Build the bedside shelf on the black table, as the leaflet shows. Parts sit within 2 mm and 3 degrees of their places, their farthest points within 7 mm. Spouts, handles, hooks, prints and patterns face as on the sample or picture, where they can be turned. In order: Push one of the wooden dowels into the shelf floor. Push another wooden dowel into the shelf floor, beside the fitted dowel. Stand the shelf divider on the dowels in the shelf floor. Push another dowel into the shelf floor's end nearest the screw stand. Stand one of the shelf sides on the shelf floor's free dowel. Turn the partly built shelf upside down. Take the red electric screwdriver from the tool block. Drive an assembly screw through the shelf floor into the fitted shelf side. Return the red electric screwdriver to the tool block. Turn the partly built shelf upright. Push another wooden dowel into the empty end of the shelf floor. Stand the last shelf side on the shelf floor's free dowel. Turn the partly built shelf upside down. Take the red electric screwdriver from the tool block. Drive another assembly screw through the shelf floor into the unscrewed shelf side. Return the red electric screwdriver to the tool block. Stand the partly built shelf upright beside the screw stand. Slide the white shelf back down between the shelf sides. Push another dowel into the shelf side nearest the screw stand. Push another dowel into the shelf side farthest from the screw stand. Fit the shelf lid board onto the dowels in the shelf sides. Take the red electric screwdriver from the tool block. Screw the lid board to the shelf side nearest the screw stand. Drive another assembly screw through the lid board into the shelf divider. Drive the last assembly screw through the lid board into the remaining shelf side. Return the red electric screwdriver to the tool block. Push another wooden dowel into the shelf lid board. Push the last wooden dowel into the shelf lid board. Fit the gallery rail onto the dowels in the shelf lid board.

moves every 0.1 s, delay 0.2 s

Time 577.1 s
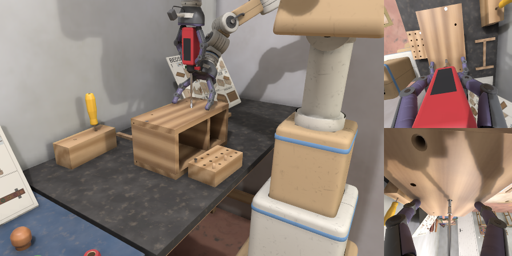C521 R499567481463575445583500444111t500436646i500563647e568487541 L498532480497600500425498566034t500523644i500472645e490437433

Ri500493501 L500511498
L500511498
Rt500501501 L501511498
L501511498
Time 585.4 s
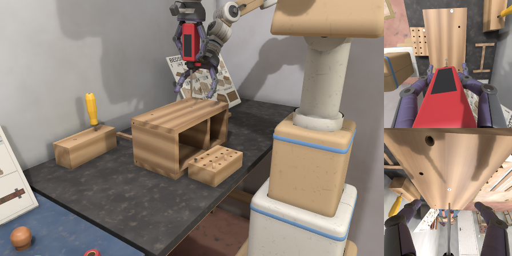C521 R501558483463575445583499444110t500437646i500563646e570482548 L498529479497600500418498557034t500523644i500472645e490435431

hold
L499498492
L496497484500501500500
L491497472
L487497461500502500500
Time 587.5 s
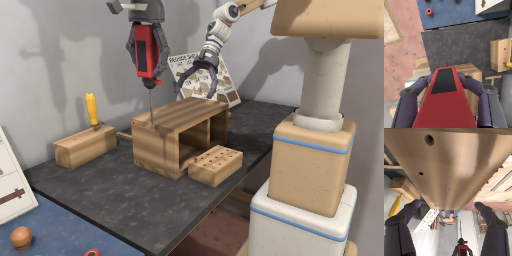C521 R501559483463575445583499444110t500437646i500563646e570482548 L475528412497600500424498564034t500523644i500472645e476434364

B500499500
B498492500
R502498501 B494479499
B491465499
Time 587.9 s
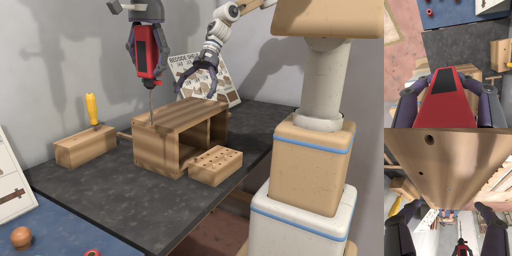C521 R501559483463575445583499444110t500437646i500563646e571482549 L475528412497600500423498564034t500523644i500472645e477434365

B488455499
B487449499
B486449499
B488454499
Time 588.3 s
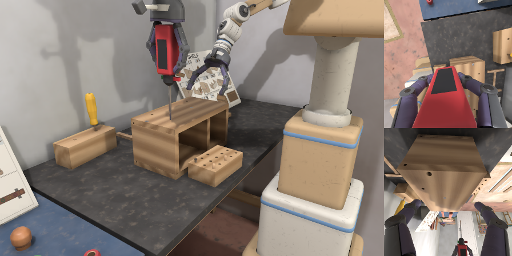C521 R516558497463575445582499443110t500437646i500563646e586482561 L490528425497600500424498565034t500523644i500472645e490434378

B491466499
B495480499
hold
hold
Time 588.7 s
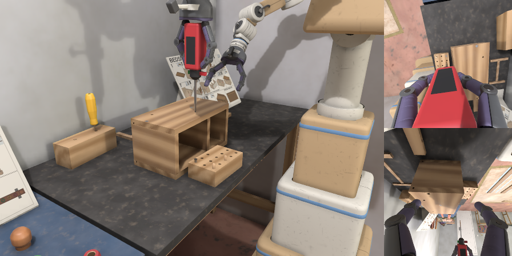C521 R527558507463575445582499443110t500437646i500563646e597482570 L502528436497600500424498565034t500523644i500472645e501434388

hold
hold
hold
hold
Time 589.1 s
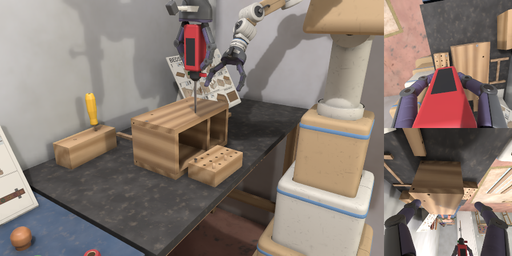C521 R526558506463575446582499443110t500437646i500563646e597482571 L501528435497600500424498565034t500523644i500472645e501434388

hold
hold
L501500500
L502502500
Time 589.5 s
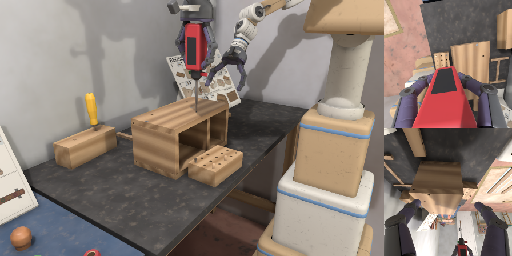C521 R527558507463575445582499443110t500437646i500563646e597482571 L501528436497600500424498565034t500523644i500472645e501434388

L503506501
L503509501
L502513500
L502515500
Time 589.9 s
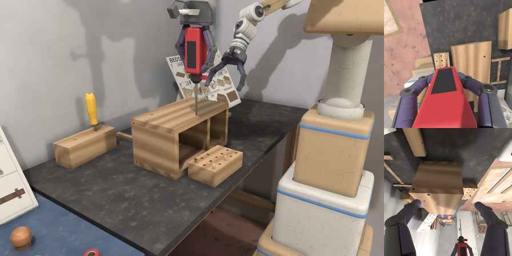C521 R527558507463575445582499443110t500437646i500563646e597482571 L501532436497600500424498565034t500523644i500472645e500436389

L502516500e495519502
L503516501e495518502
L503516500
L503516500
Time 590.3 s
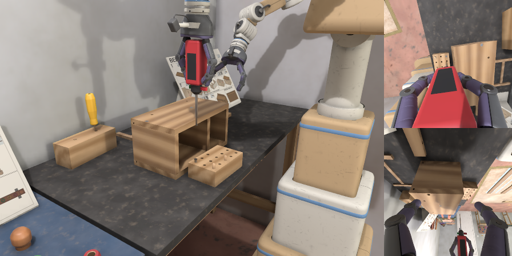C521 R527558507463575445582499443110t500437646i500563646e597482571 L501539436497600500424498565034t500523644i500472645e499443390

L503516500e498518503
L502516500
L502516500
L502516501
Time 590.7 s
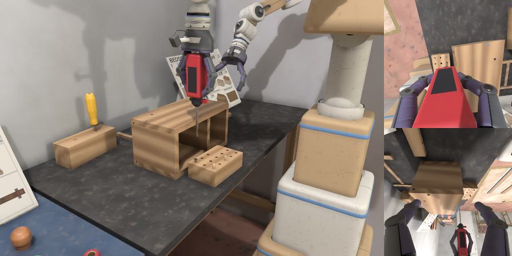C521 R527559507463575445582499443110t500437646i500563646e597482571 L502547436497600500424498565034t500523644i500472645e498449391

L503516501
L502514500
L502511500
L502507500
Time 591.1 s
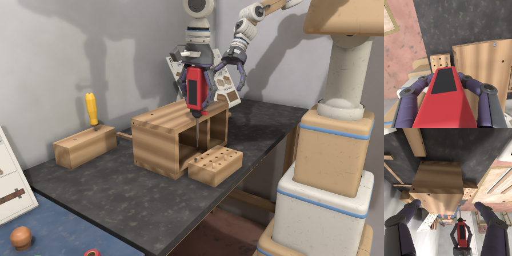C521 R527558507463575445582499443110t500437646i500563646e597482571 L502555436497600500424498565034t500523644i500472645e497454393

L502504501
hold
L502498500
hold
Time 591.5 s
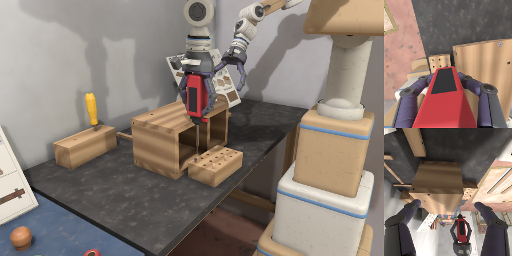C521 R527558507463575445582499443110t500437646i500563646e597482571 L502558436497600500424498565034t500523644i500472645e497456394

hold
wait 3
L502496502
hold
hold
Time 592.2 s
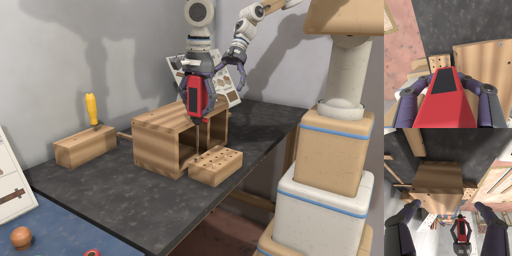C521 R527558507463575445582499443110t500437646i500563646e597482571 L502558436497600500424498565034t500523644i500472645e497456394

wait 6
L501498499
L500498498
L500499497
L499500497
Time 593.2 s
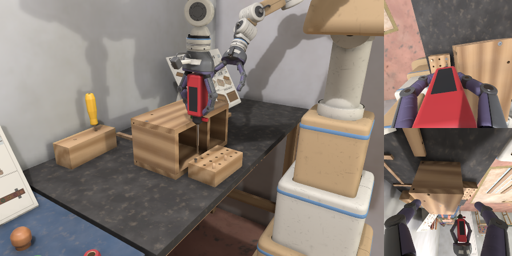C521 R527558507463575445582499443110t500437646i500563646e597482571 L502558436497600500424498565034t500523644i500472645e497456393

L499501498500499500500e501506496
L500501498e501508495
L501501499
R502499501 L502502500
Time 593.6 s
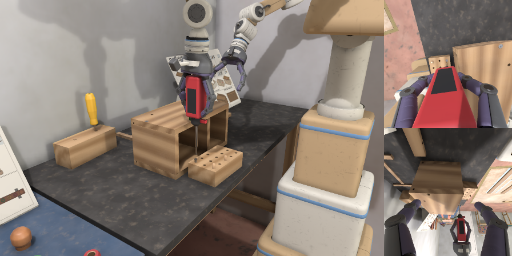C521 R527558507463575445582499443110t500437646i500563646e597482571 L501559435497600500423498564034t500523644i500472645e497458391

L502502501
L502502500
L501502500
L501502500
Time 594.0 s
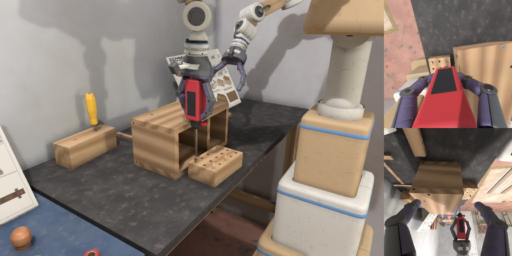C521 R527558507463575445582499443110t500437646i500563646e597482571 L501561435497600500423498564034t500523644i500472645e497459392

hold
hold
L502500499
hold
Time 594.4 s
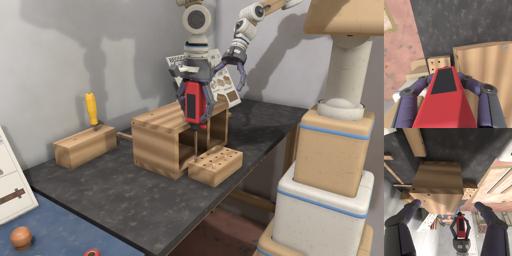C521 R527558507463575445582499443110t500437646i500563646e597482571 L501562435497600500423498564034t500523644i500472645e497460392

hold
L501501500
hold
hold
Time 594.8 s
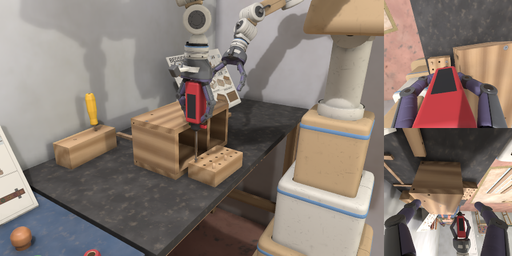C521 R527559507463575445582499443110t500437646i500563646e597482571 L501562434497600500423498564034t500523644i500472645e497460392

hold
L502496500
L502494500
L502490501
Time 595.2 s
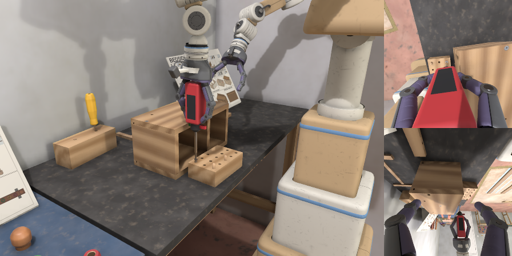C521 R527558507463575445582499443110t500437646i500563646e597482571 L501562435497600500423498564034t500523644i500472645e497460392

L502485501
L502480501
L501477500
L501475500
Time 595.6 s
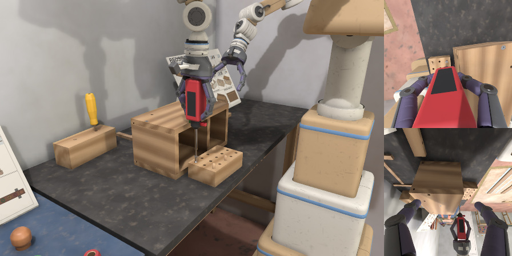C521 R527558507463575445582499443110t500437646i500563646e597482571 L501559435497600500423498564034t500523644i500472645e497457391

L501474500
L502477500
L502483501
L502489501
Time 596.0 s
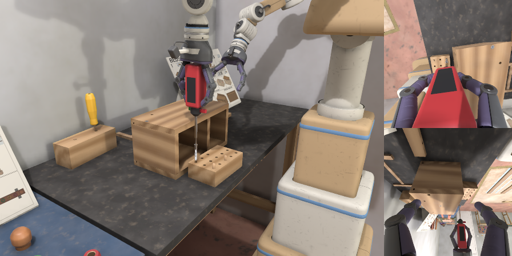C521 R527558507463575445582499443110t500437646i500563646e597482571 L501549435497600500423497564034t500523644i500472645e498452388

L502494500
L501496500
hold
hold
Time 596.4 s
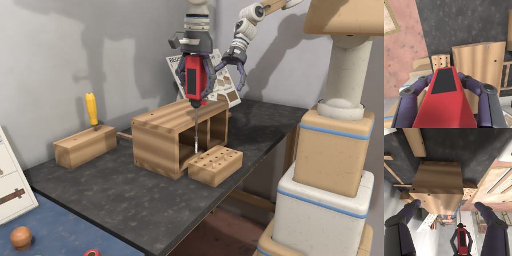C521 R527558507463575445582499443110t500437646i500563646e597482571 L501546435497600500423498564034t500523644i500472645e498451388

hold
R501498500 L503491503
R500498500 L503483507
R498498499 L503471512
R496499499 L503461516500501500500e501472516
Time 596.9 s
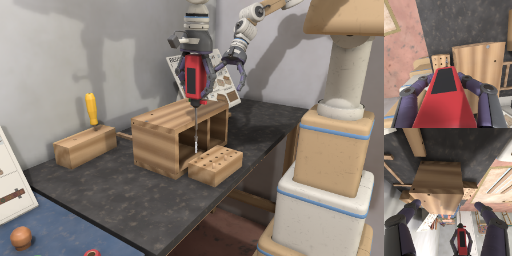C521 R527558507463575445582499443110t500437646i500563646e597482571 L501544435497600500423498564034t500523644i500472645e498450389

R494499499 L504453523e502461521
R494498499501500500500 L505449529500502500500e505456526
R494498499 L506455537e506461535
R494498498 L506465543499502500500e506471542
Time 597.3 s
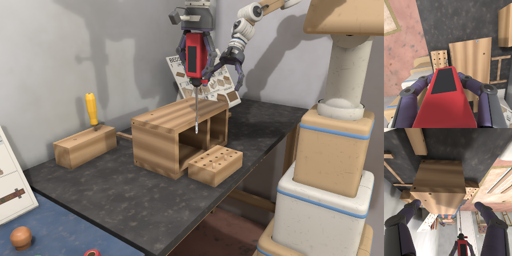C521 R524558506463575445582499443110t500437646i500563646e595482569 L502528443497600500424497565034t500523644i500472645e499435396

R494499498 L507477551e505483549
R493499499 L508487556500502500500e506493554
R493498498 L509493560501503500500e509498557
R494498498501500500500 L509496561501503500500e513501558
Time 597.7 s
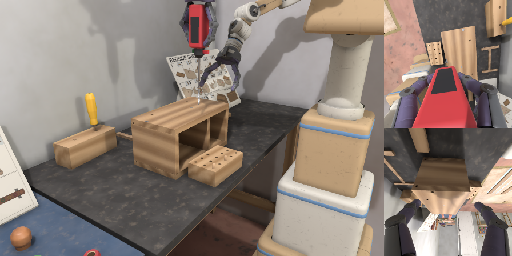C521 R520558505463576446582500443110t500437646i500563646e592481566 L504515465497600499426498567034t500523644i500472645e502426416

R494498498 L509497561501502500500e518503558
R494498498 L508498559501502501500e522505556
R494498498 L507498553501503501500e524506550
R496498498 L506498543e524507541
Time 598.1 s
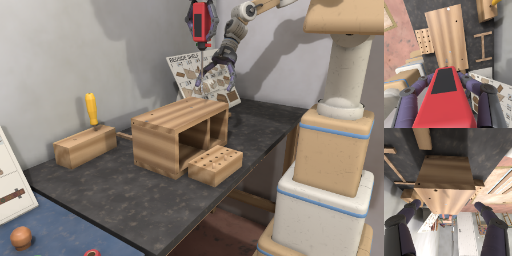C521 R517558505463576447582500443110t500437646i500563646e590481562 L507515488498600500428499570034t500523644i500472645e509427440

R497498498 L504498530e519507530
L503498518501501501500e513505519
R500498499 L501498507e506503509
L501498501e502502503
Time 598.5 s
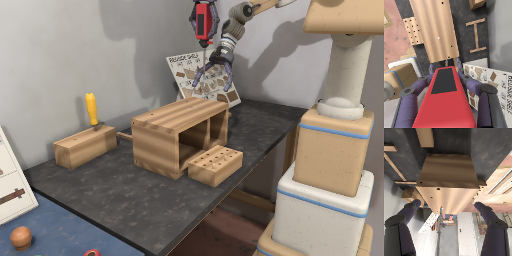C521 R515558504463576446582500443110t500437646i500563646e588480560 L509515505497600500430498571034t500523644i500472645e517429453

Le501501501
hold
hold
hold
